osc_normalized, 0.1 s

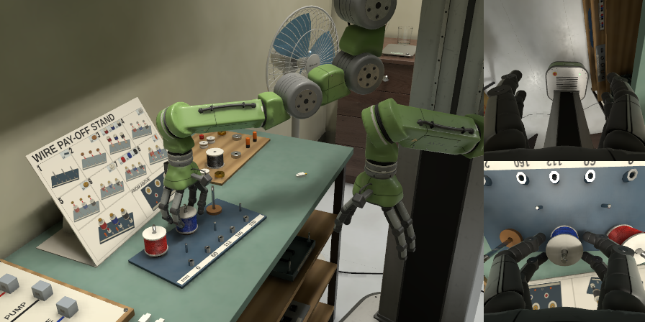R 510 -416 59, 0 0 -100, 99 12 0, 58, tips 19 -37 146, 18 37 146, -18 37 146, -18 -37 146. L 388 35 131, 0 0 -100, 0 -100 0, 126, tips 18 74 147, 18 -74 147, -18 -74 147, -18 74 147. Base. Camera 1205 430 748, -65 -61 -45, -67 74 -3

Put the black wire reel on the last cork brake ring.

[0.003, 0.004, 0.025, 0.000, 0.000, 0.000, 0.08, 0.000, 0.000, 0.000, 0.000, 0.000, 0.000, 0.000, 0.000, 0.000, 0.000, 0.000, 0.000, 0.000, 0.000, 0.000, 0.000, 0.000, 0.000, -1.00, 0.000, 0.000, 0.000, 0.000, 0.000, 0.000, 0.000, 0.000, 0.000, 0.000, 0.000, 0.000, 0.000, 0.000, 0.000]
